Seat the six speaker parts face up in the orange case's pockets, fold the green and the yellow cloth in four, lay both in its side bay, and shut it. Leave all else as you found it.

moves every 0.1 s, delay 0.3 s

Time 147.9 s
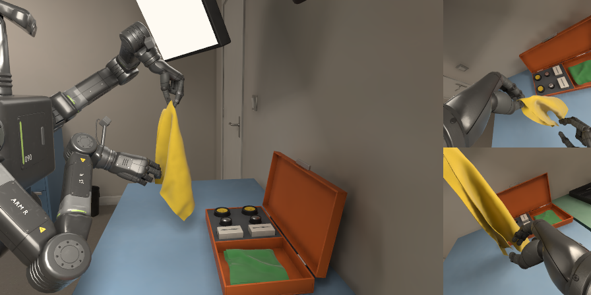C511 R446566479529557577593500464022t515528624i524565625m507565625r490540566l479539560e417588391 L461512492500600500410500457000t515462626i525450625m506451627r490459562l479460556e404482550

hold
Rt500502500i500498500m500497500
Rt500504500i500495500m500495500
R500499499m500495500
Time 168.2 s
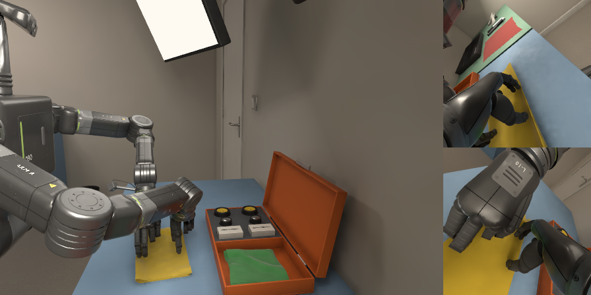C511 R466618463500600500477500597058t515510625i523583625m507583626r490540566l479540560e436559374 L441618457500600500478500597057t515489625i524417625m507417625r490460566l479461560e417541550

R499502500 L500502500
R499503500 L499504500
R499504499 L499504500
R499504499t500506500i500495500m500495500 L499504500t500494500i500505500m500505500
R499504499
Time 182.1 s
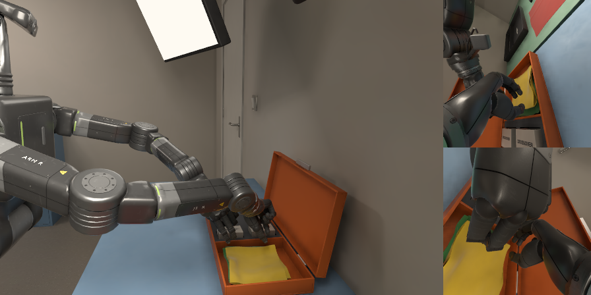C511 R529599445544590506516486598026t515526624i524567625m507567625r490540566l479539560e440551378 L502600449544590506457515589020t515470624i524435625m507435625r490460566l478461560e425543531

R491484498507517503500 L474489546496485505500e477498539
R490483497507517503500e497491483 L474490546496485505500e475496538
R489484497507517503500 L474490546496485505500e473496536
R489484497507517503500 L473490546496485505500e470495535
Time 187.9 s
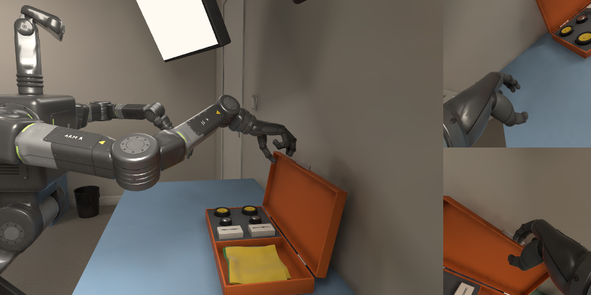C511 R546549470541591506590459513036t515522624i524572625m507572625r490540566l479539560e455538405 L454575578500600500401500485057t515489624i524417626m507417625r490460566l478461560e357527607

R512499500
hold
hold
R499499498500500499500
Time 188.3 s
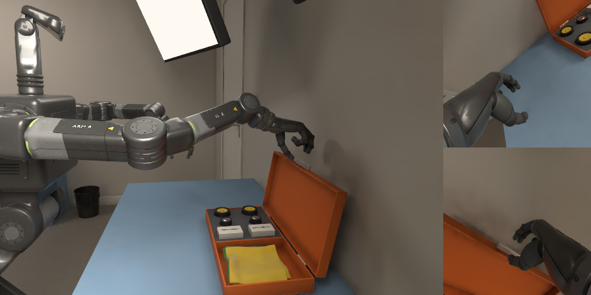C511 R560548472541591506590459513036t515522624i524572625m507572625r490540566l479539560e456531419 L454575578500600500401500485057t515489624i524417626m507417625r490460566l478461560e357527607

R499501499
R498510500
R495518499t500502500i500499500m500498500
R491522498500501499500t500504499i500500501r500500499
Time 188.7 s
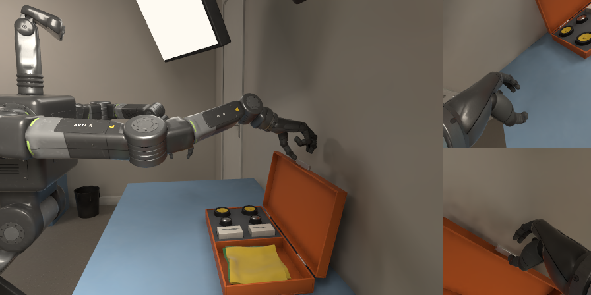C511 R561548472541591506590458513036t515522624i524572625m507572625r490540566l479539560e456531420 L454575578500600500401500485057t515489624i524417626m507417625r490460566l478461560e357527607

R487517496t500505499i500499500m500498499r500500497l500500498
R478507495t500502500i500497500m500497500r500500499l501500500
R470497493t500501500i500498499m500497499l501500500
R466493492t500501500r500501499l500501499
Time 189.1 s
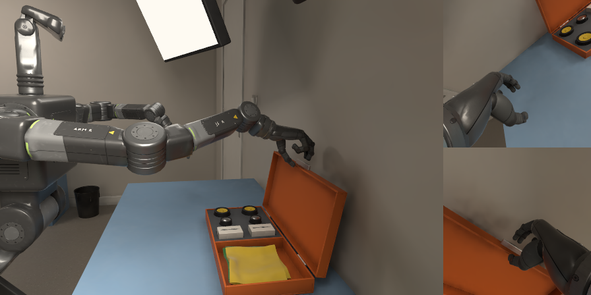C511 R559555472542590506589457513033t515523624i524572625m507571625r490540566l479539560e456536417 L454575578500600500401500485057t515489624i524417626m507417625r490460566l478461560e357527607

R465495492t500502500i500499500m500498500r500500497l500500498e497507473
R465498493t500502500m500498500r500500497l500500497e496506475
R465502493r500500497l500500498
R463505492t500502500i500498500m500497499r500501498l500501498
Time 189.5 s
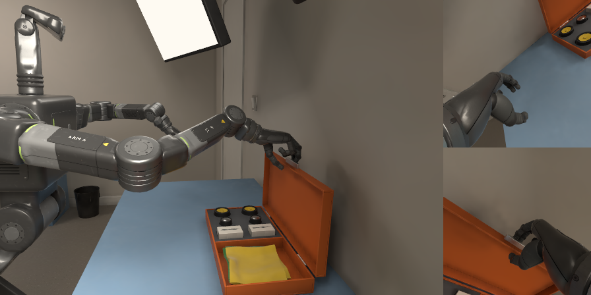C511 R548556470543590506589456513029t515526624i524570625m507570625r490540565l479539559e454542406 L454575578500600500401500485057t515489624i524417626m507417625r490460566l478461560e357527607

R461509492500500500500
R459515491501500496500
R459521491501500493500t500502500i500499500m500498500e486521475
R460527491501500492500i500499500e484523476
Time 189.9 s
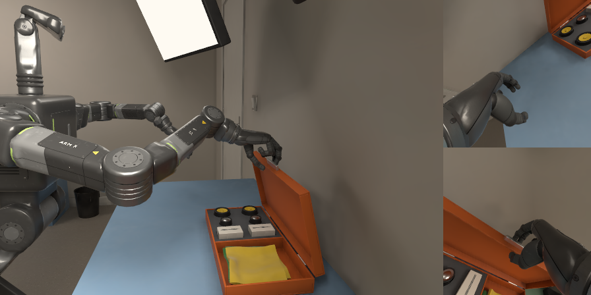C511 R533557468543590506589456513026t515528624i524569625m507568625r490540561l478540556e452545396 L454575578500600500401500485057t515489624i524417626m507417625r490460566l478461560e357527607

R462529492502499492500t500499500i500501500m500501500r500499505l500499505e483525480
R466533493502500492500t500498500i500499500m500501500l500499504e481527483
R469535494501500491500t499498500l500499504e480527486
R472538494501500491500t500499500e479527488
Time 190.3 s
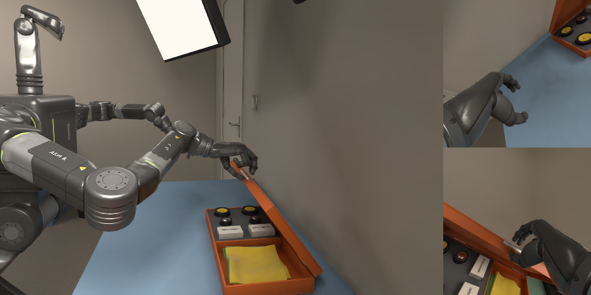C511 R516565466551586507585448512022t515529624i524567625m507565625r490541561l478540555e445554385 L454575578500600500401500485057t515489624i524417626m507417625r490460566l478461560e357527607

R474541495502500491500m500501500e478527490
R480539495502500491500
R485537496501500492500t500501500i500501500
R489531497501500494500
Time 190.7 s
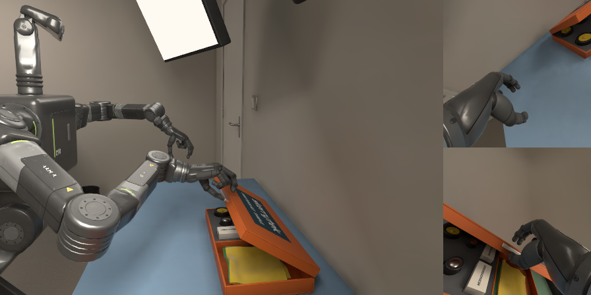C511 R501582464563577509576436511026t515525624i524567625m507566625r490540566l478539560e434569378 L454575578500600500401500485057t515489624i524417626m507417625r490460566l478461560e357527607

R492525499501500495500t500502500m500500501
R495521499501500495500t500503500e492509501
R496520498501500496500t500504500
R497516498501500497500
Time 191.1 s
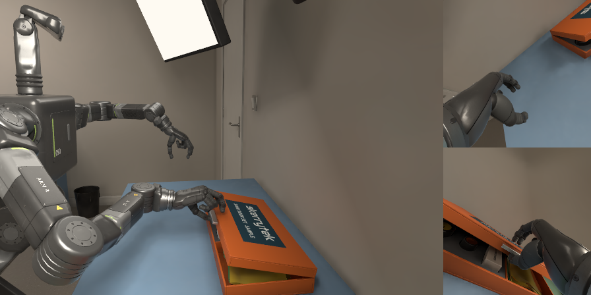C511 R495595463570570510570429510028t515524625i524567625m507567625r490540566l478539560e428575377 L454575578501600500401501485057t515489624i524417626m507417625r490460566l478461560e357527607

R498512499501500497500t500505500
R499507499t500505499
R500504499
R501502499
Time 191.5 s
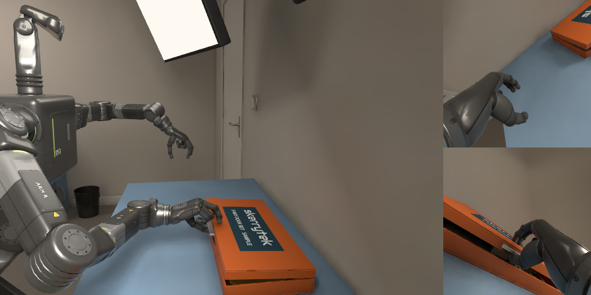C511 R493603463575566510565425509028t515525625i524567625m507567626r490540566l478539560e425579378 L454575578501600500401501485057t515489624i524417626m507417625r490460566l478461560e357527607

Rt501503499
R500501499
R500502499500500499500
R500502499
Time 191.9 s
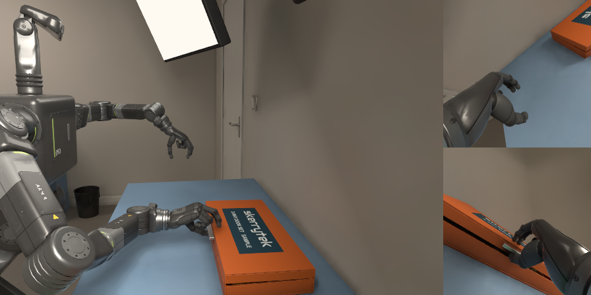C511 R493606463576565511564424509026t515527625i524567625m507567626r490540566l478539560e424580379 L454575578501600500401501485057t515489624i524417626m507417625r490460566l478461560e357527607

R500502499
R500502499
R500502499
hold
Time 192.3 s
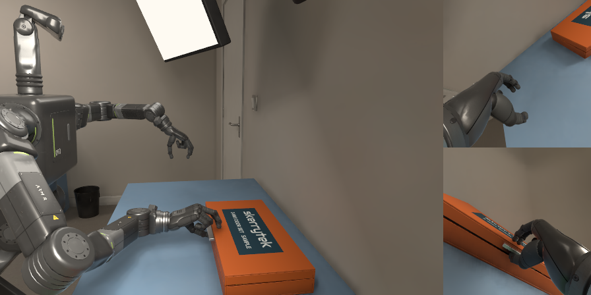C511 R493607463576564511563423509026t515527624i524567625m507567626r490540566l478539560e423581379 L454575578500600500401500485057t515489624i524417626m507417625r490460566l478461560e357527607

hold
Rt500502500
hold
hold
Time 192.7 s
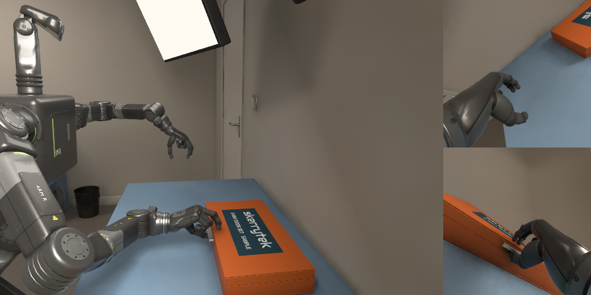C511 R493608462576564511563423509026t515527624i524567625m507567626r490540566l478539560e423581379 L454575578501600500401501485057t515489624i524417626m507417625r490460566l478461560e357527607

Rt500501500
hold
R501500499
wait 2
Rt500498500i500502501m499503500
Rt500495500i500505501m499506500
Rt500494500i500504500
Rm500502500
R500499500t500498500
hold
R498499499
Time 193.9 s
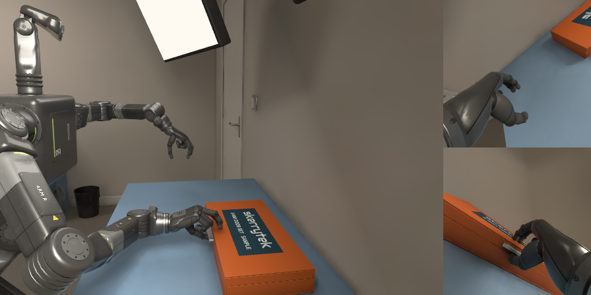C511 R493608462576564511563423509035t515522624i524572626m506573626r490540566l478539560e423581379 L454575578500600500401500485057t515489624i524417626m507417625r490460566l478461560e357527607

R489497496
R479494494t500498500i500503500m500503500e495500492
R476484494499500505500t500492500i500508500m500508500e499495490
R479472495498500510500i500508500e504490490
R485460497498500514500e511485493
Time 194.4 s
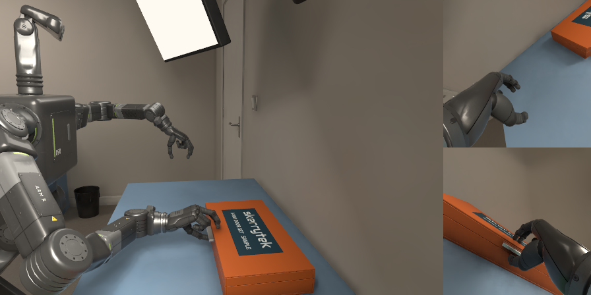C511 R489607462576564511563423509037t515521624i524572625m506573626r490540566l478539560e422581377 L454575578500600500401500485057t515489624i524417626m507417625r490460566l478461560e357527607

R489455497497500517500t500498500e518481499
R490451497497500519500e523478504
R490453497497500519500e524478509
R491461498497499515500e521481511
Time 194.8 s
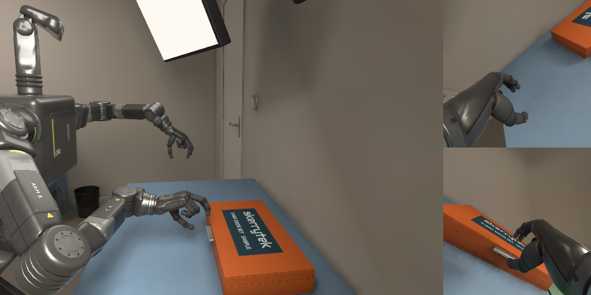C511 R482595461565575509574434510052t515513624i524580625m506580626r490540566l478539560e423578374 L454575578501600500401501485057t515489624i524417626m507417625r490460566l478461560e357527607

R493471499497499511500e517485510
R496485498499500507500
R499494498
hold
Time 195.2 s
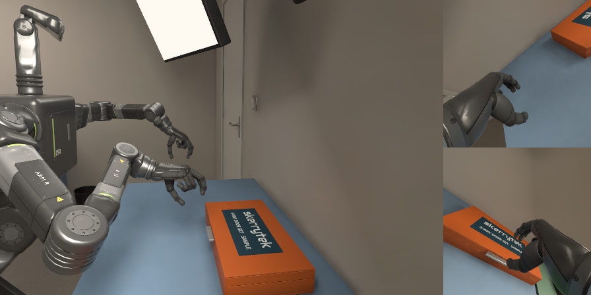C511 R477577460546589507588454513052t515513625i524580625m506580626r490540566l478539560e433569376 L454575578501600500401501485057t515489624i524417626m507417625r490460566l478461560e357527607

hold
hold
hold
hold
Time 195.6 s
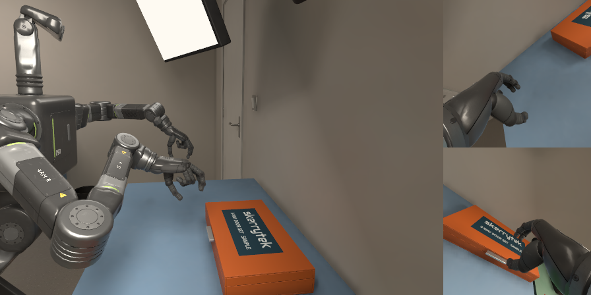C511 R476575460542591507590458513052t515513625i524580625m506580626r490540566l478539560e435567378 L454575578500600500401500485057t515489624i524417626m507417625r490460566l478461560e357527607

hold
hold
hold
hold
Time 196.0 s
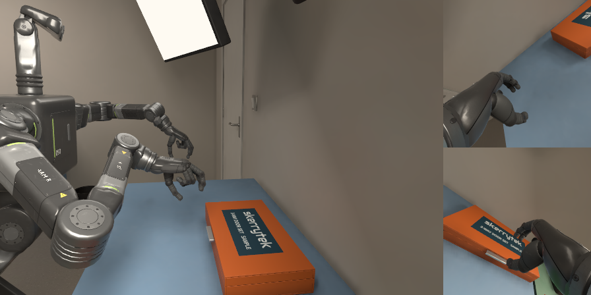C511 R476575460542591507590458513052t515513625i524580625m506580626r490540566l478539560e435567378 L454575578500600500401500485057t515489624i524417626m507417625r490460566l478461560e357527607

hold
hold
hold
hold
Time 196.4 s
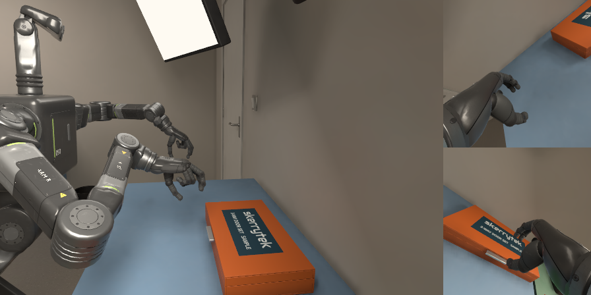C511 R477575460542591507590458513052t515513625i524580625m506580626r490540566l478539560e435567378 L454575578500600500401500485057t515489624i524417626m507417625r490460566l478461560e357527607

done
